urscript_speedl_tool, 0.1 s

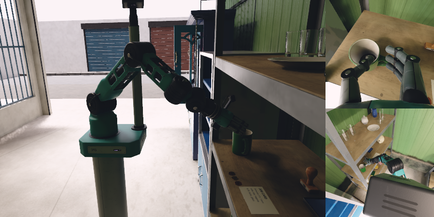R 300 330 859, 81 57 15, 25 -11 -96, 22, tips 0 -19 122, 19 18 123, 0 18 123, -19 18 123. Camera 458, -1 27 96, 100 2 0

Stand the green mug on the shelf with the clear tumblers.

speedl(in_tool([-0.106, 0.069, -0.007, -0.01, 0.38, 0.31]), a=5)
rq_move(201)
set_thumb([0.000, 0.000, 0.000])
set_index([0.000, 0.000, 0.000])
set_middle([0.000, 0.000, 0.000])
set_ring([0.000, 0.000, 0.000])
